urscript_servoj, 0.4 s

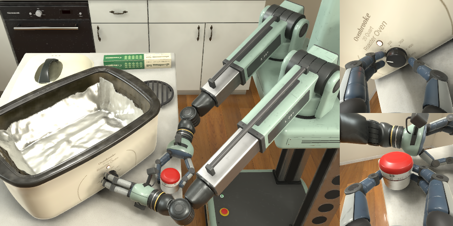R joints -41 68 111 96 -30 -17, 492 378 35, 29 92 -28, 95 -30 1, 55, tips 0 -36 145, 12 36 146, -12 36 146. L joints 41 69 167 90 -73 -70, 668 394 61, 83 -54 -11, -43 -50 -75, 51, tips 0 35 145, 12 -33 146, -12 -33 146. Torso joints 704. Camera 511 1071 921, -2 -75 -66, -100 2 1
servoj([-0.7173, 1.1848, 0.111, 1.6755, -0.5260, -0.2937]) # right
rq_move(144) # right
set_thumb([0.000, -0.036, 0.145]) # right
set_index([0.012, 0.036, 0.146]) # right
set_middle([-0.012, 0.036, 0.146]) # right
servoj([0.7088, 1.1968, 0.167, 1.5705, -1.2663, -1.2205]) # left
rq_move(152) # left
set_thumb([0.000, 0.035, 0.145]) # left
set_index([0.012, -0.033, 0.146]) # left
set_middle([-0.012, -0.033, 0.146]) # left
set_torso([0.704])

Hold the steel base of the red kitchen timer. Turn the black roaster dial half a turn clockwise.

servoj([-0.7171, 1.1844, 0.111, 1.6769, -0.5263, -0.2952]) # right
rq_move(174) # right
set_thumb([0.000, -0.003, 0.134]) # right
set_index([0.012, 0.010, 0.140]) # right
set_middle([-0.012, 0.010, 0.140]) # right
servoj([0.7107, 1.2145, 0.170, 1.5232, -1.2813, -1.0620]) # left
rq_move(146) # left
set_thumb([0.000, 0.036, 0.146]) # left
set_index([0.012, -0.036, 0.146]) # left
set_middle([-0.012, -0.035, 0.146]) # left
